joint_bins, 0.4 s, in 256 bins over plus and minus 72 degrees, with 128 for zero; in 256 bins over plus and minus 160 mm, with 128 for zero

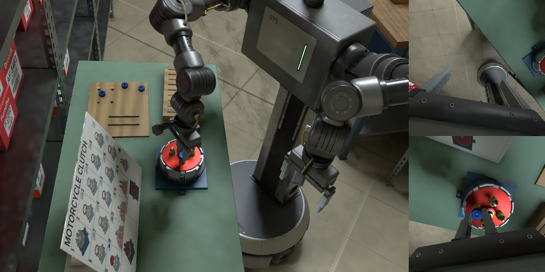R joints 102 -6 -111 79 -70 16 1, 528 23 121, 0 0 -100, -10 -100 0, 24. L joints -30 137 33 116 -64 31 149, 448 390 293, 0 0 -100, 0 -100 0, 110. Torso joints 777. Camera 1080 665 1151, -47 -48 -74, -78 62 9

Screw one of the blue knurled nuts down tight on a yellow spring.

128 128 129 127 127 128 217 26 128 128 128 128 128 128 128 255 128
